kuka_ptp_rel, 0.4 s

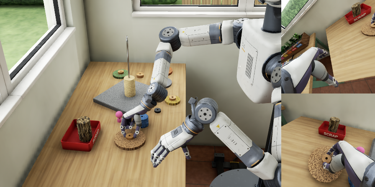R joints 80 23 -110 93 29 -52 127, 617 0 29, 14 45 -88, 95 -30 0, 15, tips 15 26 124, 15 69 125, 7 44 70, -10 40 62, -21 40 56. L joints 18 46 -3 126 42 -96 27, 492 320 161, 0 0 -100, -100 0 0, 96, tips 15 12 123, 21 -106 124, 4 -106 125, -13 -107 122, -28 -104 102. Torso joints 607. Base. Camera 658 1204 958, -7 -86 -51, -99 10 -3

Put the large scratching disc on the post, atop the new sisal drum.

R: PTP_REL {A1 4.17, A2 2.44, A3 1.66, A4 4.35, A5 4.75, A6 -2.32, A7 -2.83}
R: GRIP(0.5)
R: SET_middle({middle_x 0.1, middle_y 0.1, middle_z -3.1})
R: SET_ring({ring_x 0.1, ring_y 0.5, ring_z -3.0})
R: SET_little({little_x -0.4, little_y 0.3, little_z -2.1})
L: PTP_REL {A1 -0.03, A2 0.02, A3 0.03, A4 0.09, A5 0.01, A6 -0.03, A7 0.03}
